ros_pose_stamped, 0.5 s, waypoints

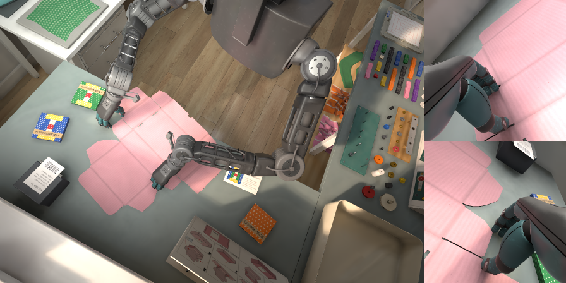R 508 -267 798, -8 1 -100, 99 -13 -8, 50, tips 15 14 125, 21 79 126, 4 79 126, -12 80 122. L 552 47 798, -8 1 -100, -99 13 8, 50, tips 15 -14 124, 21 -79 125, 4 -80 125, -12 -80 122. Base. Camera 686 235 1814, -34 -12 -93, -62 77 13
right_pose: {position: {x: 0.5077, y: -0.2673, z: 0.7975}, orientation: {x: -0.752, y: -0.658, z: 0.027, w: 0.033}}
right_gripper: {position: 0.0503}
right_thumb: {thumb_x: 0.0150, thumb_y: 0.0141, thumb_z: 0.1245}
right_index: {index_x: 0.0209, index_y: 0.0795, index_z: 0.1256}
right_middle: {middle_x: 0.0044, middle_y: 0.0795, middle_z: 0.1256}
right_ring: {ring_x: -0.0124, ring_y: 0.0799, ring_z: 0.1217}
left_pose: {position: {x: 0.5524, y: 0.0471, z: 0.7977}, orientation: {x: 0.660, y: -0.750, z: -0.031, w: 0.029}}
left_gripper: {position: 0.0505}
left_thumb: {thumb_x: 0.0152, thumb_y: -0.0141, thumb_z: 0.1242}
left_index: {index_x: 0.0209, index_y: -0.0794, index_z: 0.1254}
left_middle: {middle_x: 0.0039, middle_y: -0.0799, middle_z: 0.1251}
left_ring: {ring_x: -0.0124, ring_y: -0.0798, ring_z: 0.1217}
base: {forward: 0.0000, left: 0.0000, turn_left: 0.000}

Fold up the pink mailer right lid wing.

right_pose: {position: {x: 0.5031, y: -0.2694, z: 0.8020}, orientation: {x: -0.753, y: -0.656, z: 0.036, w: 0.039}}
right_gripper: {position: 0.0622}
right_thumb: {thumb_x: 0.0150, thumb_y: 0.0076, thumb_z: 0.1245}
right_index: {index_x: 0.0209, index_y: 0.0865, index_z: 0.1253}
right_middle: {middle_x: 0.0036, middle_y: 0.0868, middle_z: 0.1254}
right_ring: {ring_x: -0.0124, ring_y: 0.0864, ring_z: 0.1217}
left_pose: {position: {x: 0.5431, y: 0.0429, z: 0.8071}, orientation: {x: 0.645, y: -0.763, z: -0.032, w: 0.031}}
left_gripper: {position: 0.0635}
left_thumb: {thumb_x: 0.0152, thumb_y: -0.0061, thumb_z: 0.1242}
left_index: {index_x: 0.0222, index_y: -0.0878, index_z: 0.1252}
left_middle: {middle_x: 0.0039, middle_y: -0.0880, middle_z: 0.1256}
left_ring: {ring_x: -0.0124, ring_y: -0.0883, ring_z: 0.1217}
